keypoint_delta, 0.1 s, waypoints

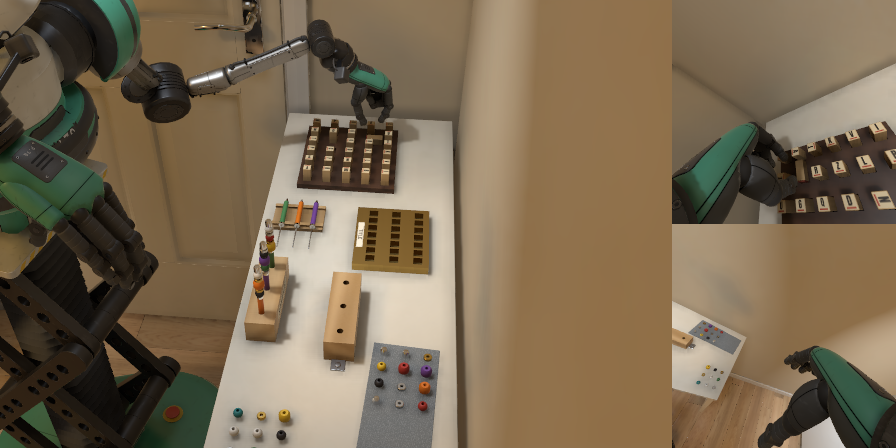R -256 557 591, -1 100 0, 95 1 -31, 96, tips 15 -12 123, 21 106 124, 4 106 125, -13 107 122, -28 104 102. L 74 959 1420, 1 100 0, -98 1 -22, 12, tips 15 -28 124, 15 -67 125, 6 -43 74, -10 -41 66, -22 -39 59. Base. Camera 1036, 0 66 75, 100 0 0

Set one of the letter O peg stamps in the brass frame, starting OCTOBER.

R499500500502501500502499500t500500500 L503500500504500497493500504t500499500i500500500m500500500r500500500l500500500 B500501500
